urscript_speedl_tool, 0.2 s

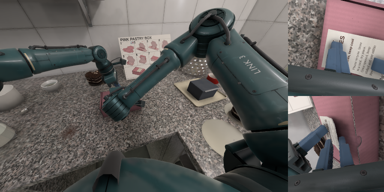R -119 323 344, -20 57 80, 15 82 -55, 13. L -132 335 423, 30 95 7, 24 0 -97, 0. Base. Head -15 42. Camera 413, 0 67 74, 100 0 0

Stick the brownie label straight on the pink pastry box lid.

speedl(in_tool([0.000, -0.001, -0.035, 0.00, 0.00, 0.00]), a=5) # right
rq_move(225) # right
speedl(in_tool([0.000, 0.000, 0.000, 0.00, 0.00, 0.00]), a=5) # left
rq_move(255) # left
set_base([0.000, 0.000, 0.00])
set_head([0.00, 0.00])
